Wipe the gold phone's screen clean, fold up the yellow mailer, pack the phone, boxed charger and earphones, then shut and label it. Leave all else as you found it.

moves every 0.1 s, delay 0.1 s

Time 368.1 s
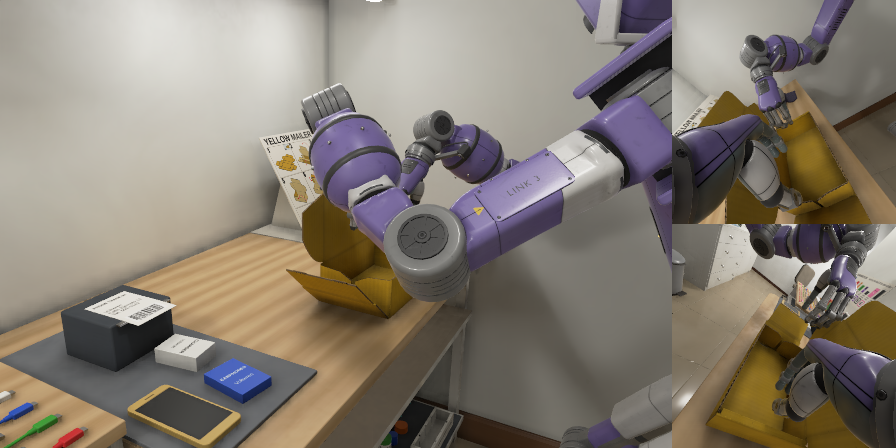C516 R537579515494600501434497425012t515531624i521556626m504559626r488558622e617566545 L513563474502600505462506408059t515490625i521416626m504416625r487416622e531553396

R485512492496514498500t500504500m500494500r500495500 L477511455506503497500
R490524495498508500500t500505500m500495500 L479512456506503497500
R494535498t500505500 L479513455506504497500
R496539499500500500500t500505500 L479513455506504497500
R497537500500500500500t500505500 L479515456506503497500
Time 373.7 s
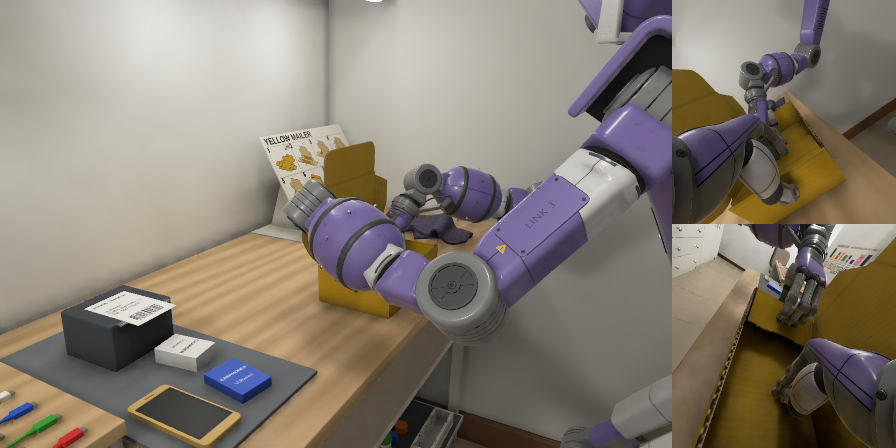C516 R528606511494600497421493439000t514549617i524543623m503546623r488551622e620575535 L516593478512597520451524416045t515482624i521423625m504421625r487424622e542567396

L500506502494500503500
L500506502494500504500r500503500
L500506501494500504500t500495500i499503500m500502500r500502500
Ri504508502 L499506500493500504500t500495500r500502500
L498506499493500503500t500495500i500503500m500501500r500502500
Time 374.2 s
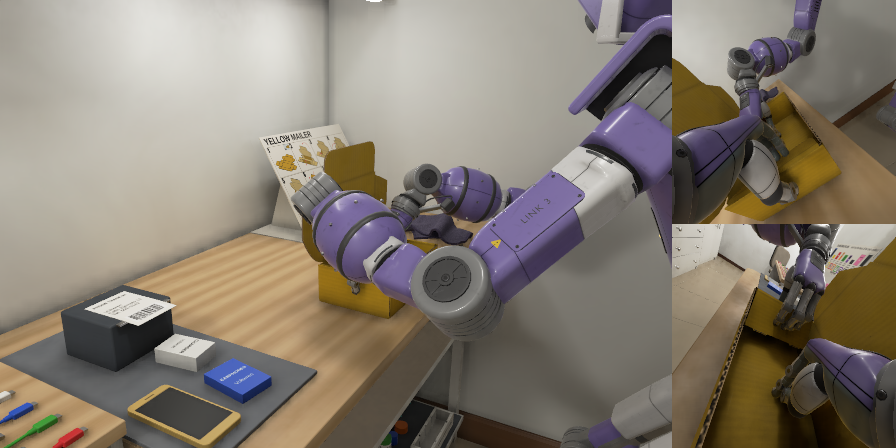C516 R528606511494600497421493439000t514549617i524543623m503546623r488551622e620575535 L515596478505599510450511414040t515480624i521426625m504423625r488427622e540566397

L497505499494500503500t500496500i500504500m500502500
L496505499494500503500t500496500i500504500r500502499
L497504499496500502500t500496499m500503500
Li500504500m500503500r500501500
Lt500497500i500504500
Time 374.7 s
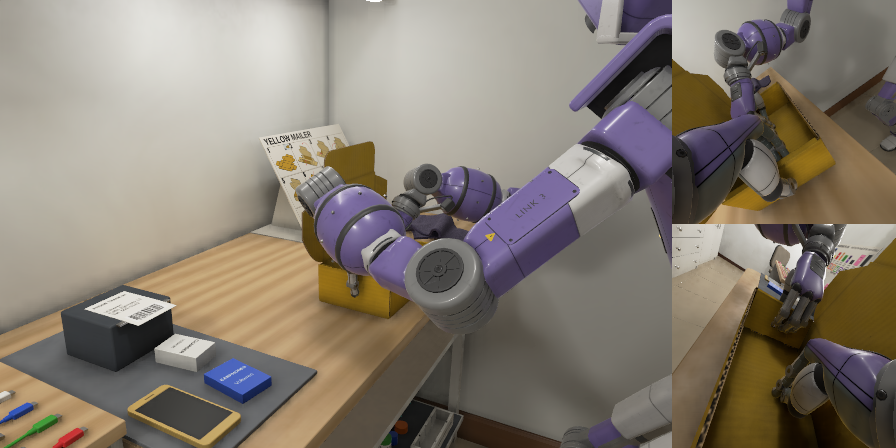C516 R528606511494600497421493439000t514549617i524543623m503546623r488551622e620575535 L514597476500600500450500413031t515474624i521428625m504426625r488429621e539564398

Rt495493502 Lt500498500m500502500
Lt500497500i500505499m500502500r500501500
Lm500502500
Lm500502500
Lt500499500
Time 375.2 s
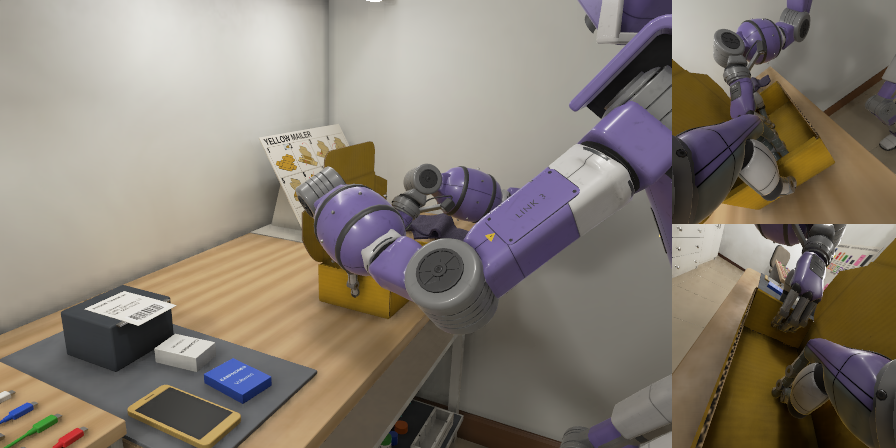C516 R528606511494600497421493439000t513549616i523543623m503546623r488551622e620575535 L514598476500600500450500413027t515472624i521430625m504429625r488430622e539564398

Lt500498500r500501500
L499506502t501493498i499507499m500503499
L500511503t501491498i499508499r500502500
L500513503t501490497m500503499
L501514502t501489497i500505499m500503500r500502500
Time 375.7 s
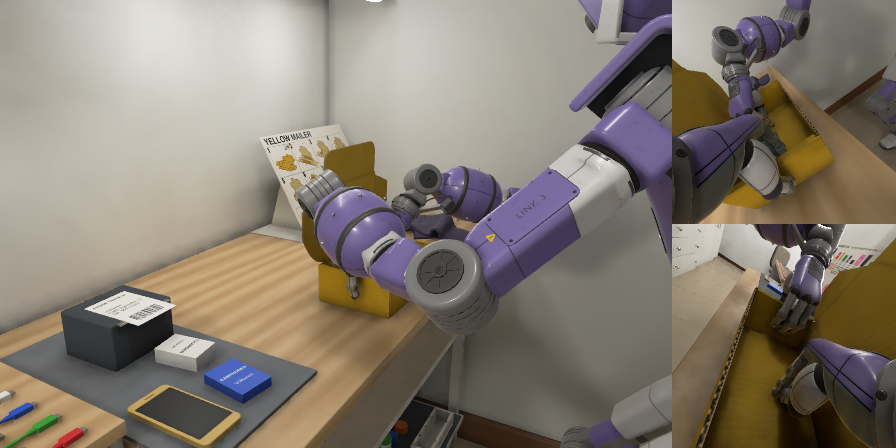C516 R528606511494600497421493439000t513549616i523543623m503546623r488551622e620575535 L514599476500600499450499413023t515471623i521434625m504431624r488431622e539565399

Rm498506505 L501512502500501500500t501487497r500502500
L500512501i500506499
L500511501t501485496r500502499
Lt501484495i500508498m500502499
L500508500t501482495i500509498m500503499
